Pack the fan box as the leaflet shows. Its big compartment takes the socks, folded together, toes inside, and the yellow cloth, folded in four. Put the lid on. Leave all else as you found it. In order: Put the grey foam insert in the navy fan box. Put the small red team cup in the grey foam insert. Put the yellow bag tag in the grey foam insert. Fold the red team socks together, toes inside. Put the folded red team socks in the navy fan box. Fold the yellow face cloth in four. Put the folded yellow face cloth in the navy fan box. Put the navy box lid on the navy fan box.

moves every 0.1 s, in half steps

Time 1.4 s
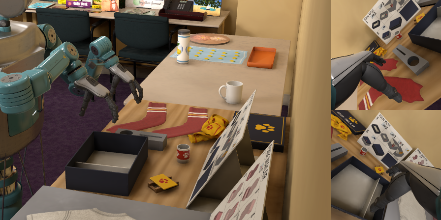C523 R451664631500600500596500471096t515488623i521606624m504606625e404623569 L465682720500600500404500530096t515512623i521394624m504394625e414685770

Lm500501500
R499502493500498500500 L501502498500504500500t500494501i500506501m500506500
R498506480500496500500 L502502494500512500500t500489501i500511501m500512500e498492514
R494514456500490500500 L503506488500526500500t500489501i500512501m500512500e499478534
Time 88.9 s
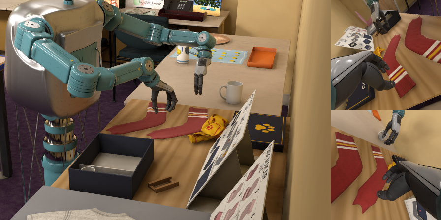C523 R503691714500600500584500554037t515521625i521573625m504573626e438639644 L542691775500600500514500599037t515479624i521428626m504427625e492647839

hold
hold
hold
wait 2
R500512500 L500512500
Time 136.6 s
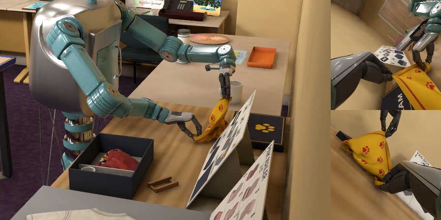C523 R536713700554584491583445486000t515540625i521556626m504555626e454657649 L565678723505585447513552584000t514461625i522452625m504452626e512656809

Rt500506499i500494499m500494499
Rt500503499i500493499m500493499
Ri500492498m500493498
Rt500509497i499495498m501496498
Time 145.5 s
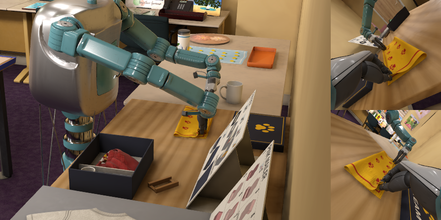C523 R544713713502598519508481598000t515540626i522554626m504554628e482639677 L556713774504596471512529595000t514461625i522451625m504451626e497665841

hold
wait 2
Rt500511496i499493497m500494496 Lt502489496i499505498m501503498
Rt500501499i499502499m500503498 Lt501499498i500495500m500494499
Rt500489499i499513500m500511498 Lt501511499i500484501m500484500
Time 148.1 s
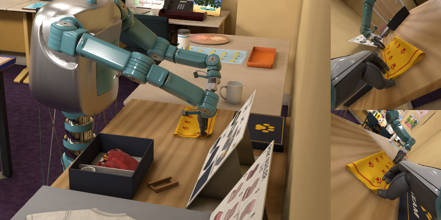C523 R543710710502598519508481598029t515524624i521569626m504569625e482636673 L557712776505596471511528595030t516476625i521431625m504431625e497665842

R493446501497504501500e492452447 L505460515t499499499
R487442525493514501500 L498448514504496502500
R478448554488526504500 L489440517508492501500
R467458575484536506500 L478436526512484503500e487466557
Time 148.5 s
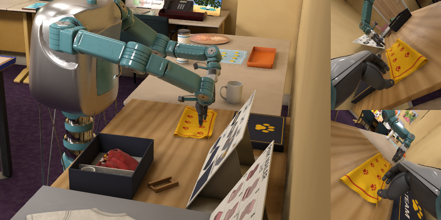C523 R541699715502599513518487597029t515524624i521569626m504569625e480622663 L556702779505596474509525596029t515475624i521431625m504431625e497661847

R460462590482544508500 L467430538518474508500
R462468586482542506500e512394548 L457428547524466510500
R470478566488532504500e510422554 L453430550526462511500
R481486540495520502500 L457438545523466512500
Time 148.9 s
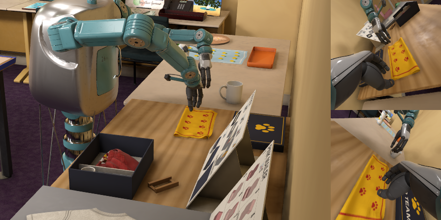C523 R534693731501600501545499589029t515524624i521569626m504569625e482601671 L548688789504600491486510598029t515475624i521431625m504431625e492650863

R493494517497510501500 L471454533516474509500
L483472519510484506500
L492488508
hold
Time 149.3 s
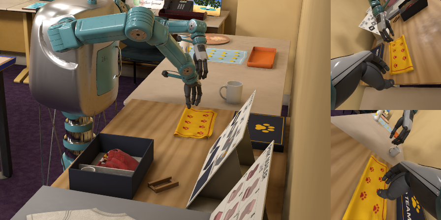C523 R533692733500600500549500587029t515524624i521569626m504569625e482598674 L544681794500600500472500596029t515475624i521431625m504431625e490644868

hold
hold
hold
hold
R504510506500494500500t500495500i500505500m500505500
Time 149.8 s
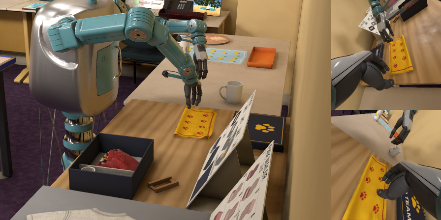C523 R533692733500600500548500588030t515524624i521569626m504569625e482598674 L544681794500600500473500596029t515475624i521431625m504431625e490644868

R511522515500484500500t500490500i500510500m500511500
R520542530500470500500t500485500i500515500m500515500e516582509
R525560539500462500500t500485500i500515500m500515500e516618518
R523572533500466500500e511622531
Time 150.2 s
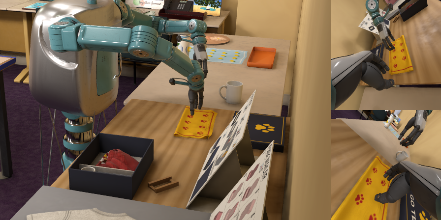C523 R537702739500600500528500596063t515508625i521586626m504586625e485614676 L544681794500600500473500596029t515475624i521431625m504431625e490644868

R517572522500476500500e504602538
R508562512500486500500
R503550503
R502532501
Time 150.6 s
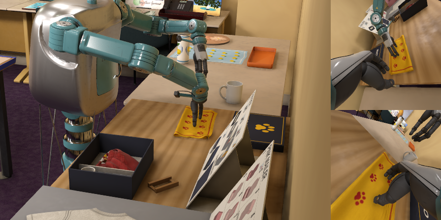C523 R539714741499600500520500598068t515505625i521589626m504589625e485630683 L544681794500600500473500596029t515475624i521431625m504431625e490644868

R500518500e496522500
R500508500
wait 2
Rt500503500i500499500m500497500
Rt500505500i500497500m500495500
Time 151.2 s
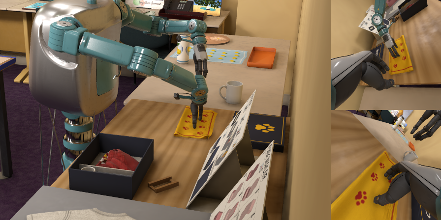C523 R539715741500600500520500598067t515506624i521588626m504588625e485633683 L543681794500600500473500596029t515475624i521431625m504431625e490644868

hold
Rt500505500i500497500m500495500
Rt500505500i500496500m500495500
Rm500495500
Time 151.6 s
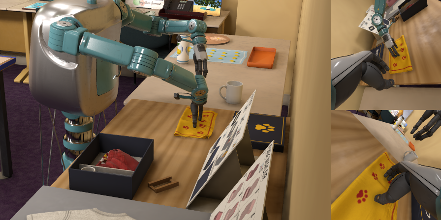C523 R539715741500600500520500598059t515509624i521585626m504582625e485633683 L543681794500600500473500596029t515475624i521431625m504431625e490644868

Rt500505500i500496500m500495500
Ri500496500m500495500
Rt500505500i500495500m500495500
Ri500495500m500495500
